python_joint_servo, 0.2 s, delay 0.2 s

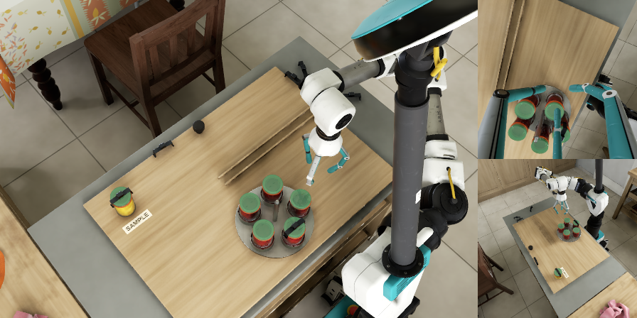R joints 126 43 -79 121 -65 102 93, 401 -94 158, 0 1 -100, -98 17 0, 57, tips 0 -35 199, 30 17 199, -30 18 199. Torso joints 148. Base. Camera 33 515 1461, 36 -32 -88, -67 -75 0
arm.servo_j([2.205, 0.742, -1.379, 2.116, -1.130, 1.785, 1.623])
arm.gripper.move(0.057)
arm.move_thumb(0.000, -0.035, 0.199)
arm.move_index(0.030, 0.017, 0.199)
arm.move_middle(-0.030, 0.018, 0.199)
torso.move(0.148)
base.move(0.000, 0.000, 0.000)

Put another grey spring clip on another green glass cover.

arm.servo_j([2.139, 1.032, -1.398, 2.059, -1.248, 1.862, 1.421])
